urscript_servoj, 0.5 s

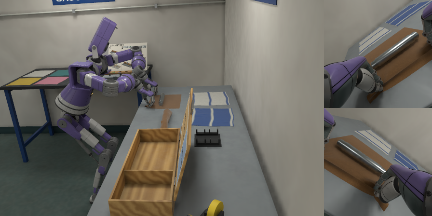R joints 116 46 -95 127 -136 80 -94, 487 -103 875, 0 0 -100, 100 1 0, 0, tips 16 47 121, 22 57 125, 4 53 124, -12 52 121. L joints 131 43 -113 127 47 -73 96, 488 97 876, 1 -1 -100, -100 0 -1, 0, tips 14 -39 126, 21 -49 125, 5 -48 126, -12 -47 122. Torso joints 362. Base. Camera 844 -2065 1628, -13 92 -37, 99 11 -6
servoj([2.0198, 0.8084, -1.6633, 2.2212, -2.3675, 1.4026, -1.6432]) # right
rq_move(255) # right
set_thumb([0.016, 0.047, 0.121]) # right
set_index([0.022, 0.057, 0.125]) # right
set_middle([0.004, 0.053, 0.124]) # right
set_ring([-0.012, 0.052, 0.121]) # right
servoj([2.2881, 0.7418, -1.9658, 2.2208, 0.8194, -1.2661, 1.6742]) # left
rq_move(255) # left
set_thumb([0.014, -0.039, 0.126]) # left
set_index([0.021, -0.049, 0.125]) # left
set_middle([0.005, -0.048, 0.126]) # left
set_ring([-0.012, -0.047, 0.122]) # left
set_torso([0.362])
set_base([0.000, 0.000, 0.0000])

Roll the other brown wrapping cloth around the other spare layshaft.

servoj([2.0628, 0.8061, -1.6272, 2.2077, -2.2956, 1.4223, -1.6782]) # right
set_thumb([0.018, 0.067, 0.111]) # right
set_index([0.020, 0.039, 0.118]) # right
set_middle([0.005, 0.046, 0.121]) # right
set_ring([-0.012, 0.050, 0.121]) # right
servoj([2.3263, 0.7493, -1.9302, 2.2125, 0.8872, -1.2782, 1.6301]) # left
set_thumb([0.019, -0.075, 0.108]) # left
set_index([0.019, -0.030, 0.116]) # left
set_middle([0.005, -0.039, 0.121]) # left
set_base([0.000, 0.000, 0.0001])
